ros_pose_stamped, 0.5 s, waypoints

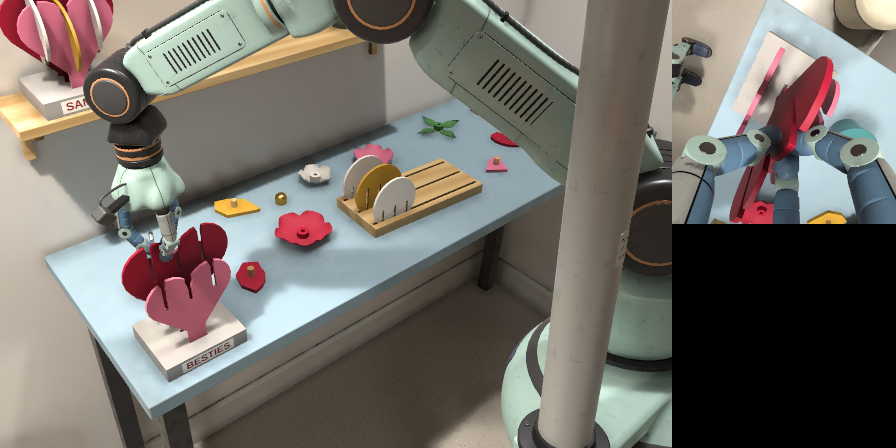R 469 370 953, -4 -2 -100, 100 -3 -4, 1, tips 0 -10 146, 6 6 143, -5 6 144. Base. Camera -262 655 1545, 62 -52 -59, -64 -77 1
pose: {position: {x: 0.4688, y: 0.3702, z: 0.9533}, orientation: {x: -0.717, y: -0.696, z: 0.022, w: 0.008}}
gripper: {position: 0.0008}
thumb: {thumb_x: 0.0000, thumb_y: -0.0098, thumb_z: 0.1455}
index: {index_x: 0.0058, index_y: 0.0055, index_z: 0.1432}
middle: {middle_x: -0.0048, middle_y: 0.0055, middle_z: 0.1436}
base: {forward: 0.0000, left: 0.0000, turn_left: 0.000}

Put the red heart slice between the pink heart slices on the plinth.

pose: {position: {x: 0.4686, y: 0.3703, z: 0.9386}, orientation: {x: -0.717, y: -0.696, z: 0.022, w: 0.008}}
gripper: {position: 0.0106}
thumb: {thumb_x: 0.0000, thumb_y: 0.0095, thumb_z: 0.1332}
index: {index_x: -0.0130, index_y: -0.0073, index_z: 0.1283}
middle: {middle_x: 0.0136, middle_y: -0.0080, middle_z: 0.1285}
base: {forward: -0.0001, left: 0.0000, turn_left: 0.000}
